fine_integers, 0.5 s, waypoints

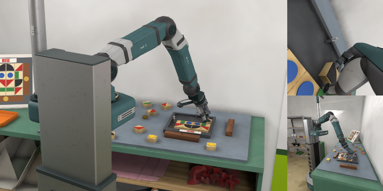R 696 -169 39, 10 -40 -91, 97 25 -1, 29, tips 15 16 124, 15 78 126, 7 43 72. Base. Camera -1081 -833 821, 82 47 -33, 51 -86 2
69605,-16860,3880,17003,22100,-3761,2936,1545,1620,12444,1514,7786,12568,666,4326,7250,0,0,0

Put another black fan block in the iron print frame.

69797,-16443,4875,18293,24592,-5791,2943,1565,1672,12445,1514,7792,12573,666,4351,7392,8,0,-1
